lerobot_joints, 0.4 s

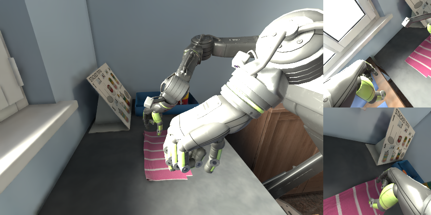R joints 91 15 -112 80 61 -87 121, 571 -110 75, 1 0 -100, 65 -76 1, 32, tips 15 15 124, 15 79 126, 6 44 74, -10 41 66, -22 39 59. L joints 104 59 -101 115 68 -64 54, 503 225 209, 0 0 -100, -99 14 0, 31, tips 15 -15 125, 15 -79 126, 6 -44 74, -10 -41 66, -21 -39 60. Torso joints 356. Base. Camera 565 439 420, -5 -91 -41, -100 6 -1
{"right_j1.pos": 91.1, "right_j2.pos": 14.6, "right_j3.pos": -111.6, "right_j4.pos": 80.0, "right_j5.pos": 61.1, "right_j6.pos": -86.6, "right_j7.pos": 121.0, "right_grip.pos": 33, "right_thumb_x.pos": 15.0, "right_thumb_y.pos": 14.6, "right_thumb_z.pos": 124.4, "right_index_x.pos": 15.2, "right_index_y.pos": 78.9, "right_index_z.pos": 125.7, "right_middle_x.pos": 6.5, "right_middle_y.pos": 43.8, "right_middle_z.pos": 74.4, "right_ring_x.pos": -9.8, "right_ring_y.pos": 40.7, "right_ring_z.pos": 65.6, "right_little_x.pos": -21.5, "right_little_y.pos": 39.3, "right_little_z.pos": 59.3, "left_j1.pos": 103.9, "left_j2.pos": 59.1, "left_j3.pos": -101.0, "left_j4.pos": 114.8, "left_j5.pos": 67.6, "left_j6.pos": -64.1, "left_j7.pos": 54.4, "left_grip.pos": 33, "left_thumb_x.pos": 15.2, "left_thumb_y.pos": -14.8, "left_thumb_z.pos": 124.6, "left_index_x.pos": 15.0, "left_index_y.pos": -78.5, "left_index_z.pos": 125.7, "left_middle_x.pos": 6.2, "left_middle_y.pos": -43.8, "left_middle_z.pos": 74.2, "left_ring_x.pos": -9.8, "left_ring_y.pos": -40.6, "left_ring_z.pos": 65.7, "left_little_x.pos": -21.0, "left_little_y.pos": -38.8, "left_little_z.pos": 60.0, "t1.pos": 356.0, "forward.pos": 0.0, "left.pos": 0.0, "turn_left.pos": 0.0}

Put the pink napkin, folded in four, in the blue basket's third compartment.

{"right_j1.pos": 86.9, "right_j2.pos": 2.3, "right_j3.pos": -108.1, "right_j4.pos": 62.6, "right_j5.pos": 70.6, "right_j6.pos": -100.7, "right_j7.pos": 138.5, "right_grip.pos": 33, "right_thumb_x.pos": 14.9, "right_thumb_y.pos": 15.0, "right_thumb_z.pos": 124.4, "right_index_x.pos": 15.1, "right_index_y.pos": 79.0, "right_index_z.pos": 125.7, "right_middle_x.pos": 6.5, "right_middle_y.pos": 43.9, "right_middle_z.pos": 74.4, "right_ring_x.pos": -9.8, "right_ring_y.pos": 40.8, "right_ring_z.pos": 65.3, "right_little_x.pos": -21.1, "right_little_y.pos": 39.4, "right_little_z.pos": 59.3, "left_j1.pos": 103.9, "left_j2.pos": 61.8, "left_j3.pos": -101.0, "left_j4.pos": 115.9, "left_j5.pos": 67.9, "left_j6.pos": -63.9, "left_j7.pos": 52.3, "left_grip.pos": 32, "left_thumb_x.pos": 15.3, "left_thumb_y.pos": -14.4, "left_thumb_z.pos": 124.7, "left_index_x.pos": 15.0, "left_index_y.pos": -78.5, "left_index_z.pos": 125.7, "left_middle_x.pos": 6.2, "left_middle_y.pos": -43.8, "left_middle_z.pos": 74.3, "left_ring_x.pos": -9.8, "left_ring_y.pos": -40.8, "left_ring_z.pos": 65.3, "left_little_x.pos": -20.7, "left_little_y.pos": -38.7, "left_little_z.pos": 60.0, "t1.pos": 358.0, "forward.pos": 0.0, "left.pos": 0.0, "turn_left.pos": 0.0}
